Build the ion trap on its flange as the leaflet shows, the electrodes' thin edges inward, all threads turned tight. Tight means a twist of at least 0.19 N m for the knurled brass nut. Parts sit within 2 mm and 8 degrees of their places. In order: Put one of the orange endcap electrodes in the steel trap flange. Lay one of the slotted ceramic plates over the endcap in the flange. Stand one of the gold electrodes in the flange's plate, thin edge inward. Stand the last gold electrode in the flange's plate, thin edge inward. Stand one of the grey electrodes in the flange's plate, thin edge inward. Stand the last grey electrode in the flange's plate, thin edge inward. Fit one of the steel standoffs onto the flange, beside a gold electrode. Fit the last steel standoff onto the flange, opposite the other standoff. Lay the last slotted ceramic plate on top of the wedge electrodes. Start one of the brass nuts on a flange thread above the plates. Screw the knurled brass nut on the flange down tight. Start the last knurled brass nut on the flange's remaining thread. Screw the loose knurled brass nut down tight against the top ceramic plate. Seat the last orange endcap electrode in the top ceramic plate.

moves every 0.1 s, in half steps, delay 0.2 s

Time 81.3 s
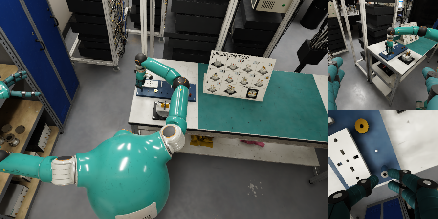C555 R477796499499600501458500409014t500484645i512515646m488515647e533736450 L358703417571534562566499425126t500575645i512426647m488426647e328748344

R500522500
R500518500
R500512500
hold
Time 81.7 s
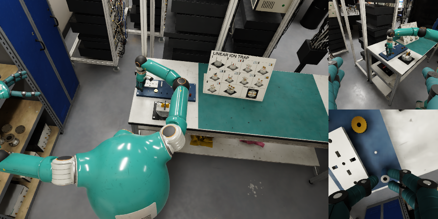C555 R477800499499600501458500409014t500484645i512515646m488515647e533738450 L358703417571534562566499425126t500575645i512426647m488426647e328748344

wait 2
Rt500504500i500495500m500494499
hold
Rt500504500m500495500
Rt500504500i500495500m500496500
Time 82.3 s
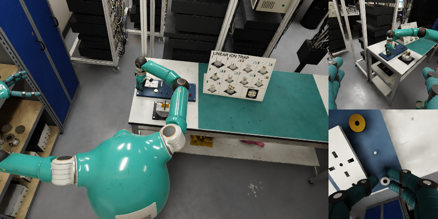C555 R477802499499600501458500409013t500484645i512515646m488514647e533739450 L358703417571534562566499425126t500575645i512426647m488426647e328748344

Rt500499500i500495500m500496500
Rt500501499i500499499m500499499
Rt500506497i500497498m500496498
Rt500511496i500495497m500494497
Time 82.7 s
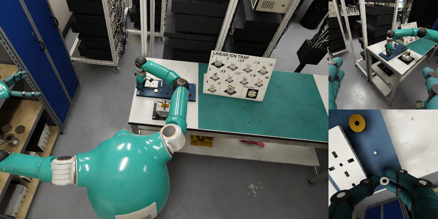C555 R477802499499600501458500409006t500487646i512510647m488510647e533739450 L358703417571534562566499425126t500575645i512426647m488426647e328748344

R500492500t500511496i500493497
R500478500m500493497
R508460494500494500500i500492497
R523446484500482500500m500492497
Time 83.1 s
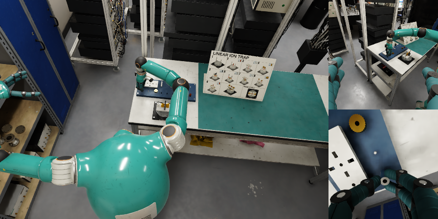C555 R477801499499600500458500409003t500489645i512510646m488509646e533739450 L358703417571534562566498425126t500575645i512426647m488426647e328748344

R541440470500472500500
R558446455500466500500
R570454444499464498500
R575460439497464499500
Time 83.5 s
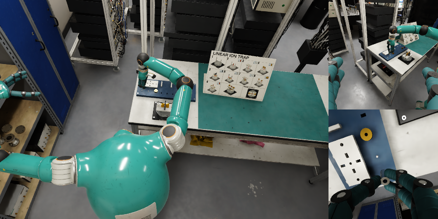C555 R482790495499600501469501405003t500489645i512510646m488509646e540733449 L358703417571534562566499425126t500575645i512426647m488426647e328748344

R575464439497462499500
R577468440498462501500
R579472439498464501500
R576474439499464498500
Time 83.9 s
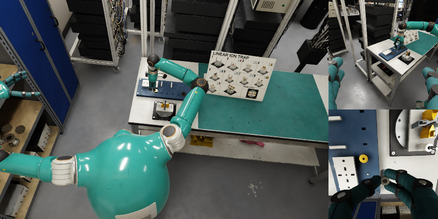C555 R497781483500600501496501400003t500489645i512510646m488509646e559727441 L358703417571534562566499425126t500575645i512426647m488426647e328748344

R575478439499464498500
R570484444497466499500
R562492450497472499500
R551500458498476501500
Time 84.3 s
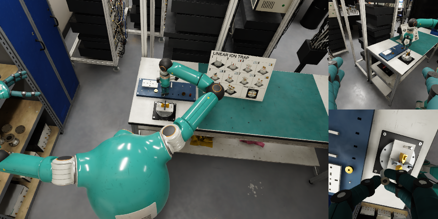C555 R514776469500600501524501403003t500489645i512510646m488509646e576721427 L358703417571534562566499425126t500575645i512426647m488426647e328748344

R534506474500484500500
R516514487500492500500
R504516495497496499500
hold
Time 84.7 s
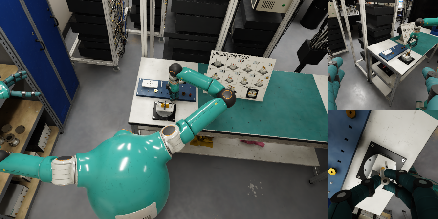C555 R525775460500600501541501409003t500489645i512510646m488509646e585716415 L358703416571534562566499425126t500575645i512426647m488426647e328748344

R501502502500500500500
hold
hold
R500502500496500497500
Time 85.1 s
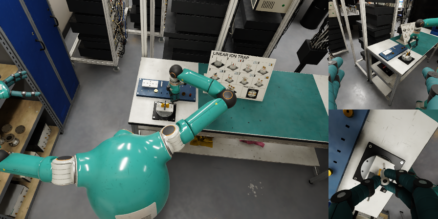C555 R526777460500600500543500410003t500489645i512510646m488509646e585716415 L358703417571534562566498425126t500575645i512426647m488426647e328748344

R498504501494500496500
R498506501495500498500
R500506500
R500506500
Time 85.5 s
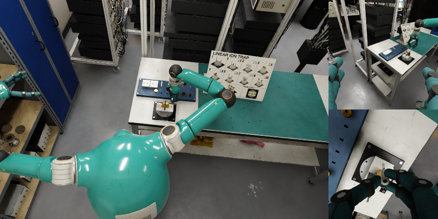C555 R526778460501600498543497410003t500489645i512510646m488509646e584717416 L358703417571534562566499425126t500575645i512426647m488426647e328748344

R499508498
R500512500
R500516500
R500524500
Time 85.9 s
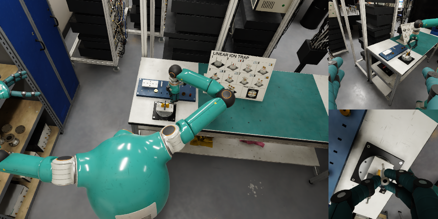C555 R526779459501600497543496410003t500489645i512510646m488509646e584718416 L358703417571534562566499425126t500575645i512426647m488426647e328748344

R500532500
R500536500e499502503
R500534500
R499528498
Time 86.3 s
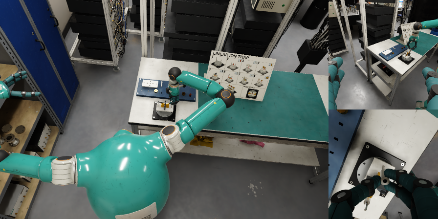C555 R526784460502600496543496410003t500489645i512510646m488509646e584719417 L358703417571534562566499425126t500575645i512426647m488426647e328748344

R499522498
R500514500
R500508500
R500506500
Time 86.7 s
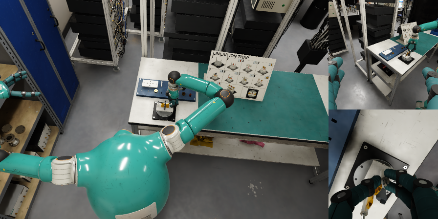C555 R526791459502600497543496410003t500489645i512510646m488509646e584720418 L358703417571534562566499425126t500575645i512426647m488426647e328748344

hold
hold
hold
Rt500504498i500496498m500496498
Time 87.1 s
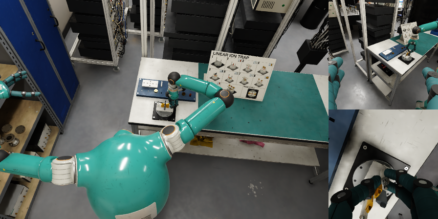C555 R526792460502600497543496410003t500489645i512510646m488509646e584721418 L358703417571534562566499425126t500575645i512426647m488426647e328748344

Rt500499500i500499500m500499500
Rt500498500i500502500m500502500
Rt500498500i500503500m500503500
Rt500497500i500504500m500504500
Rt500492500i500509500m500510500
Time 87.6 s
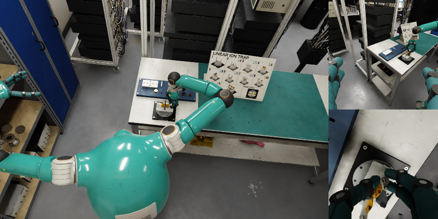C555 R526792460502600497543496410006t500487645i512511646m488510646e584721418 L358703417571534562566499425126t500575645i512426647m488426647e328748344

Rt500484500i500516500m500517500
Rt500477500i500523500m500523500
Rt500477500i500524500m500524500
hold
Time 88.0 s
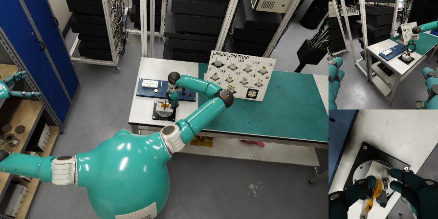C555 R526792460502600497543496410028t500476645i512522646m488521646e584721418 L358703417571534562566499425126t500575645i512426647m488426647e328748344

Rm500510500
hold
hold
hold
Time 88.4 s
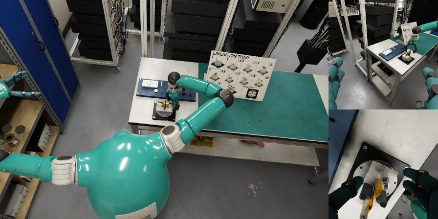C555 R526792460502600497543496410067t500457645i512542646m488542647e584721418 L358703417571534562566499425126t500575645i512426647m488426647e328748344

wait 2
R500492500
R500476500
R494458510500504500500
R484444526500512500500
R468448548501518502500
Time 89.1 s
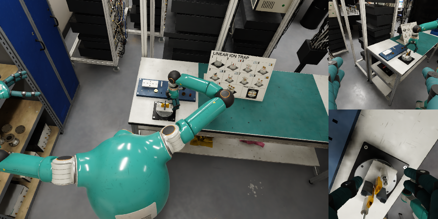C555 R526789460502600497542496410068t500457645i512542646m488542647e584720418 L358703417571534562566499425126t500575645i512426647m488426647e328748344

R453468571503520501500
R443488585502522499500
R440502589502522499500
R440514589503522501500
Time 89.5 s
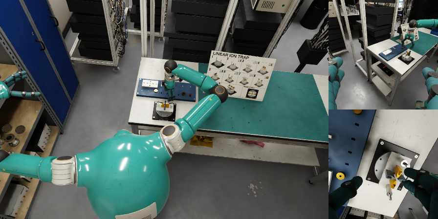C555 R518780472500600497530497405068t500457645i512542646m488542647e578721425 L358703417571534562566499425126t500575645i512426647m488426647e328748344

R441522586504522500500e423522555
R443530585504522500500e417520549
R443534585504522500500
R446540579503522501500
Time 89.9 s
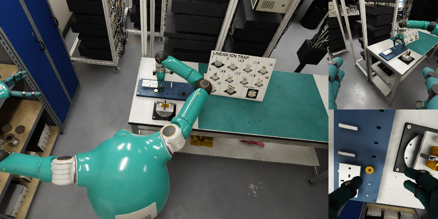C555 R505783491500600498513498401068t500457645i512542646m488542647e561728440 L358703417571534562566499425126t500575645i512426647m488426647e328748344

R452546569503520501500
R462544558504516500500
R473540543504512500500
R484536526504510500500
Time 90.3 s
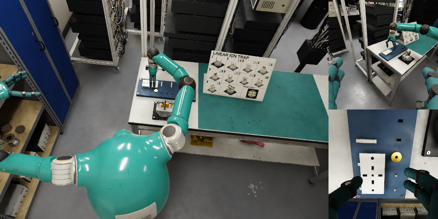C555 R494792507499600499497499400068t500457645i512542646m488542647e541733448 L358703417571534562566498425126t500575645i512426647m488426647e328748344

R493530513
R498520505
R500508500500500500500
R500502500
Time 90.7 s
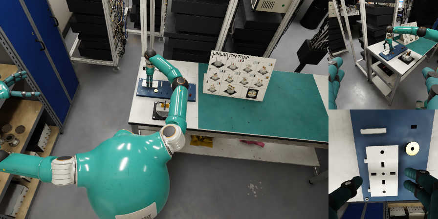C555 R491799513499600501492501400068t500457645i512542646m488542647e532737450 L358703417571534562566499425126t500575645i512426647m488426647e328748344

hold
hold
R500508500
R500518500
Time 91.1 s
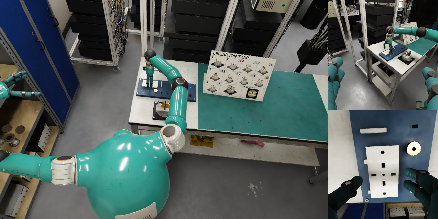C555 R491799513499600501492501400068t500457645i512542646m488542647e532738450 L358703417571534562566499425126t500575645i512426647m488426647e328748344

R500524500
R500520500
R500516500
R500510500
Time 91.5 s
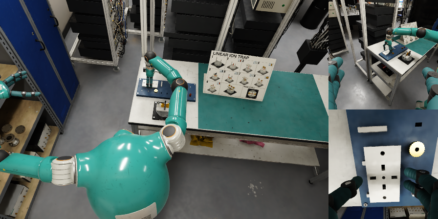C555 R490803513500600501492501400068t500457645i512542646m488542647e532740450 L358703417571534562566499425126t500575645i512426647m488426647e328748344

hold
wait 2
Rt500505500i500495500m500492500
Rm500490500
R500500500t500505500i500495500m500495500
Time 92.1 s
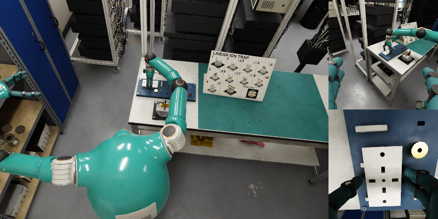C555 R490805513500600501492501400068t500457645i512542646m488542647e532741450 L358703417571534562566499425126t500575645i512426647m488426647e328748344

Rt500505500i500495500m500495500
Rt500505500i500495500m500501500
Rt500500501i500495500
Rt500503500i500498500m500497500
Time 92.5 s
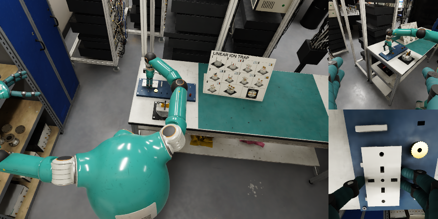C555 R490805513500600501492501400057t500462645i512537646m488535647e532741450 L358703417571534562566499425126t500575645i512426647m488426647e328748344

Rt500509499i500494499m500492499
Rt500516497i500490499m500487498
Rt500516497i500489498
R500492500t500517496i500487498m500486497
R502478499
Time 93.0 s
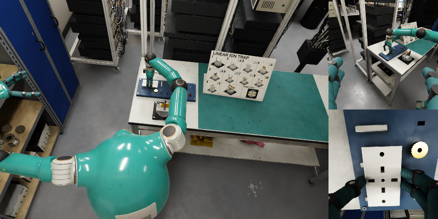C555 R490805513500600501492501400053t500464645i512535647m488534647e532741450 L358703417571534562566499425126t500575645i512426647m488426647e328748344

R506460486
R517448462
R530444440
R541446421
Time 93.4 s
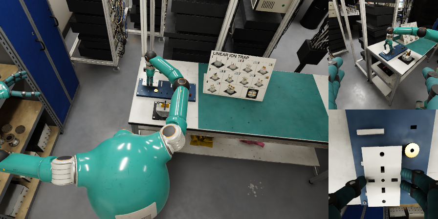C555 R491799510499600501492501400053t500464645i512534647m488534647e534738450 L358703417571534562566499425126t500575645i512426647m488426647e328748344

R544454410
R547458407498500501500
R548464404
R547468402
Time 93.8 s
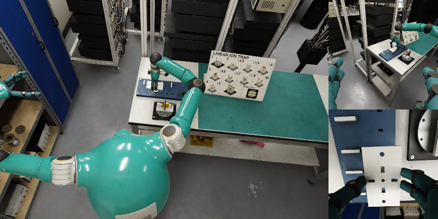C555 R500788493499600502492502400053t500464645i512534647m488534647e553731444 L358703417571534562566499425126t500575645i512426647m488426647e328748344

R544474406
R543480413
R537488423
R529496438
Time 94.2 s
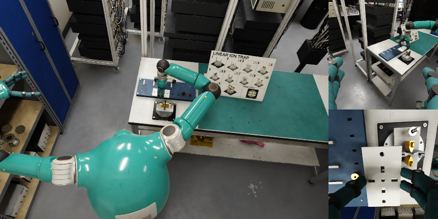C555 R510781472499600502492501400053t500464645i512534647m488534647e571725432 L358703417571534562566499425126t500575645i512426647m488426647e328748344

R520506456
R511514477
R504514494
R500508500
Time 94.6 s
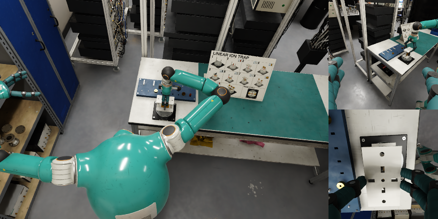C555 R515782460499600501492501400053t500464645i512534647m488534647e580721423 L358703417571534562566499425126t500575645i512426647m488426647e328748344

hold
hold
hold
R500500500500498500500
R500502500499498498500
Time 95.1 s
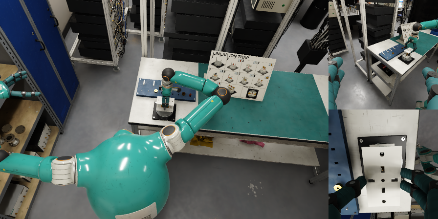C555 R516783460499600501492500400053t500464645i512534647m488534647e580721422 L358703417571534562566499425126t500575645i512426647m488426647e328748344

R500506500499498498500
R500506500
R500506500
R500508500
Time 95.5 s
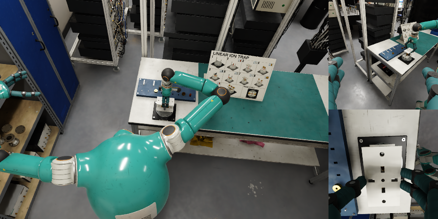C555 R516784460500600500493500400053t500464645i512534647m488534647e580721423 L358703417571534562566499425126t500575645i512426647m488426647e328748344

R500512500
R500514500
R500512500
R500510500
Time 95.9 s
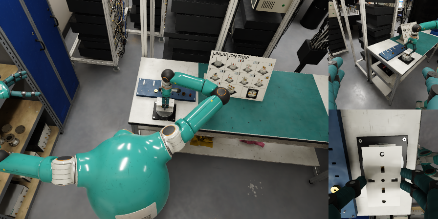C555 R516786460500600500493500400053t500464645i512534647m488534647e580722423 L358703417571534562566499425126t500575645i512426647m488426647e328748344

R500510500
R499510498
R500506500
R500504500e500494500
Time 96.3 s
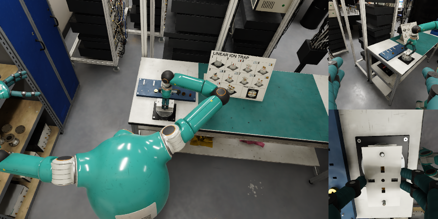C555 R516789460500600500493500400053t500465645i512534647m488534647e580723423 L358703417571534562566499425126t500575645i512426647m488426647e328748344

hold
hold
hold
hold
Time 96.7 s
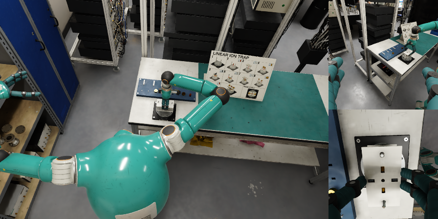C555 R515790460500600500493500400053t500465645i512534647m488534647e580723423 L358703417571534562566498425126t500575645i512426647m488426647e328748344

hold
Rt500512498i500490499m500490499
Rt500504500i500497500m500497500
Rt500499500i500501500m500501500
Rt500498500i500502500m500502500
Rt500497500i500503500m500503500
Rt500496500i500504500m500504500
Rt500494500i500506500m500506500
hold
Rt500497500
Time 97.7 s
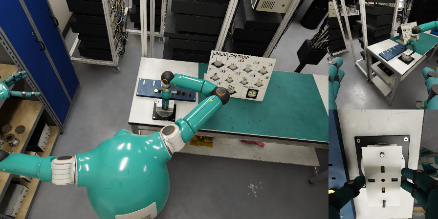C555 R515790460500600500493500400059t500461646i512538647m488537647e580722423 L358703417571534562566499425126t500575645i512426647m488426647e328748344

hold
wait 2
R501484502500496500500t500508500i500492500m500492500
R497468508500490500500t500512500i500488500m500488500
R489464528500480500500t500512500i500488500m500488500
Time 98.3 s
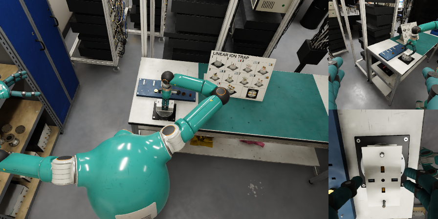C555 R515790460500600500493500400069t500456646i512542647m488542647e580723423 L358703417571534562566499425126t500575645i512426647m488426647e328748344

R480470548500470500500t500512500i500488500m500488500
R474484563500464500500t500502500i500499500m500498500
R472500568500462500500t500507499i500495499m500494499
R472512568500462500500t500505500i500494500m500495500
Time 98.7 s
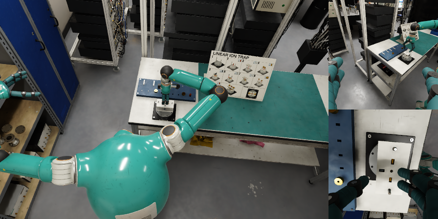C555 R513783465500600500508500400044t500469646i512530647m488530647e577722427 L358703416571534562566499425126t500575645i512426647m488426647e328748344

R474520567502462499500t500507499i500494499m500494499
R474526567502464499500t500502500i500498500m500497500
R473530566503464501500t500503499i500498499m500497499
R475536560501464502500t500508498i500494499m500494499
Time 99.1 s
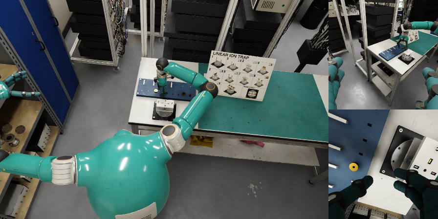C555 R507784480500600500536500407032t500475645i512524647m488524647e567728436 L358703417571534562566499425126t500575645i512426647m488426647e328748344

R478542554500464500500t500501500i500499500m500499500
R482544545502466499500t500505499i500496499m500496499
R487542531503472501500t500496502i500502501m500503501
R494536514503482501500t500496501
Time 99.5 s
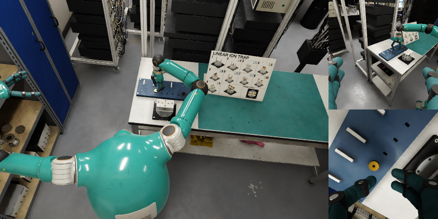C555 R502792494500600499560500420022t500481644i512521646m488520646e556734443 L358703417571534562566499425126t500575645i512426647m488426647e328748344

R499526503
R500514500500498500500
hold
hold
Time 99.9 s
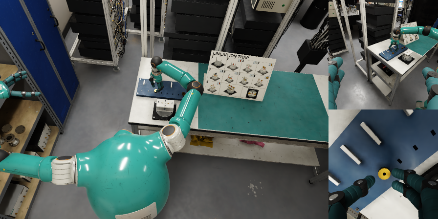C555 R500800498500600500571500429028t500477645i512522646m488522647e553738445 L358703417571534562566499425126t500575645i512426647m488426647e328748344

hold
R500508500
R499518498
R499522498e499502498
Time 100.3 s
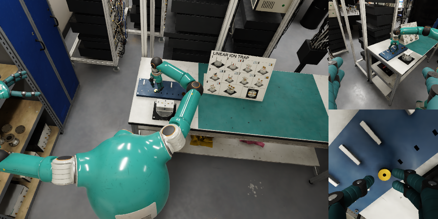C555 R500801498500600500571500429029t500476645i512522647m488522647e552738445 L358703417571534562566499425126t500575645i512426647m488426647e328748344

R500520500
R500514500
R502514499
hold
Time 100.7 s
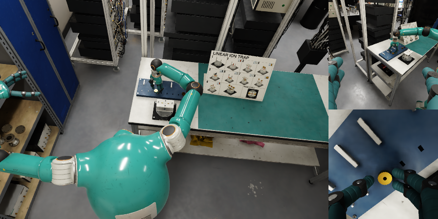C555 R500805498500600500571500429029t500476645i512522647m488522647e552739445 L358703417571534562566499425126t500575645i512426647m488426647e328748344

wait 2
Rt500505500i500495500m500495500
hold
Rt500505500i500495500m500495500
Rt500505500i500495500m500495500
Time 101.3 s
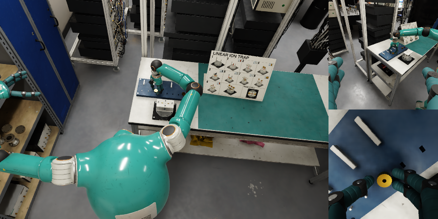C555 R500806498500600500571500429028t500477645i512522647m488522647e552740445 L358703417571534562566499425126t500575645i512426647m488426647e328748344

Rt500501500i500499500m500498500
Rt500504499i500497499m500497499
Rt500507497i500495498m500495498
hold
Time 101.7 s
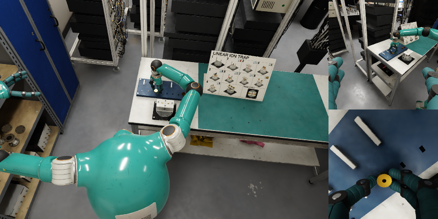C555 R500806498500600500571500429019t500481646i512517647m488517647e552740445 L358703417571534562566499425126t500575645i512426647m488426647e328748344

R500492500500498500500t500508497i500494498m500494498
R500480500500494500500m500493498
R501470497500486500500
R504466491500474500500i500494498
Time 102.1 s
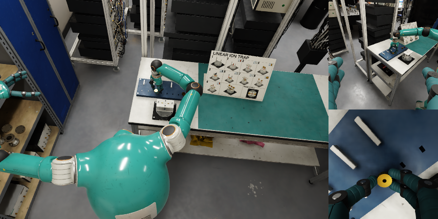C555 R500806498500600500571500430017t500483645i512516646m488517647e552739444 L358703417571534562566499425126t500575645i512426647m488426647e328748344

R511466486500464500500t500508497
R513468482500462500500i500493498
R515472477498462501500
R514474475498462501500
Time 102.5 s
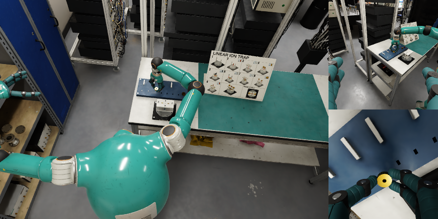C555 R501799496500600501583500444016t500483645i512516646m488516647e554736444 L358703417571534562566499425126t500575645i512426647m488426647e328748344

R517478476500464500500
R519478475500464500500
R518480473500462500500
R518480473500462500500
